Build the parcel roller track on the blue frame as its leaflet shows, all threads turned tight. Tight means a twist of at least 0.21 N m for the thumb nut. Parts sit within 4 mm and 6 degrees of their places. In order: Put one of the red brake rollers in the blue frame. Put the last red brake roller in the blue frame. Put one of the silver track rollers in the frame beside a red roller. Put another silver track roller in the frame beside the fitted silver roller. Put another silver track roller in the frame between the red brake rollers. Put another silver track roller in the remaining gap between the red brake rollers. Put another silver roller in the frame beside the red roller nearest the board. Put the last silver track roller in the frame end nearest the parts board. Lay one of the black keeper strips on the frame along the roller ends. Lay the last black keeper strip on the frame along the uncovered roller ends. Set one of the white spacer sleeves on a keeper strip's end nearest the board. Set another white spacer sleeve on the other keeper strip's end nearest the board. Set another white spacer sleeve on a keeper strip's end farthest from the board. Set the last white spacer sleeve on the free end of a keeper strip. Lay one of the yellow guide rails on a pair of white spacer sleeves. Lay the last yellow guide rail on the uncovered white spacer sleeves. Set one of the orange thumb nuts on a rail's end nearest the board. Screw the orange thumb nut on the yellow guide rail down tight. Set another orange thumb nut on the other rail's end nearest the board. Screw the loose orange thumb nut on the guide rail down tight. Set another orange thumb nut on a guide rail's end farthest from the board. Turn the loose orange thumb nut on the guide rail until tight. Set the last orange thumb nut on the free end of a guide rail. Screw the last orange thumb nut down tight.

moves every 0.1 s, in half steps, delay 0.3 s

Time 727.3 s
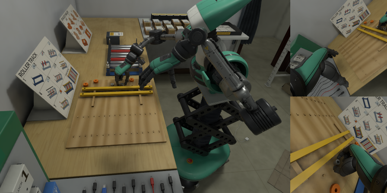C538 R474671500500600500412500452016t515526624i516569625m506543574r490540566l479539560e527631591 L516603403500600500600500493096t515512623i521394624m504394625r487393622l472396602e597608368

hold
Ri500495500
Rt500504500i500494500
Rt500504500
Rt500504500i500494500
Rt501503499i501496499
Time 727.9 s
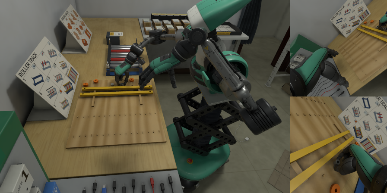C538 R474670500500600500412500452009t515530624i515564626m506543574r490540566l479539560e527631591 L516603403500600500600500493096t515512623i521394624m504394625r487393622l472396602e597608368

Rt501507497i501492497m500500498r500500498l500501498
Rt501512496i502488495m500500497r500500497l501500497
Ri502489496
R501490501m500500497r500500497l501501497
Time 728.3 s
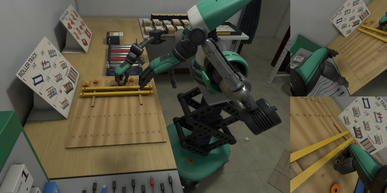C538 R474670500500600500412500452006t515531625i515561626m506543574r490540566l479539560e527631591 L516603403500600500600500493096t515512623i521394624m504394625r487393622l472396602e597608368

R501472501m500500497r500500497l501500497
R500452500m500500497e494476500
R501436499m500500497r500500497l500500498e491470497
R502422507e496468502
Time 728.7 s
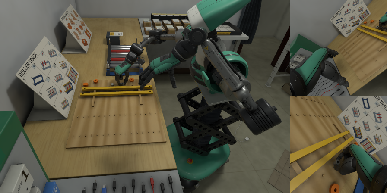C538 R474669500500600500412500452005t515532624i516560625m506544570r490540562l479540556e527631591 L516603403500600500600500493096t515512623i521394624m504394625r487393622l472396602e597608368

R503410520m500500497r500501497l500500498e500464508
R507412542
R510428568500500500500m500500497l500501498
R511450590
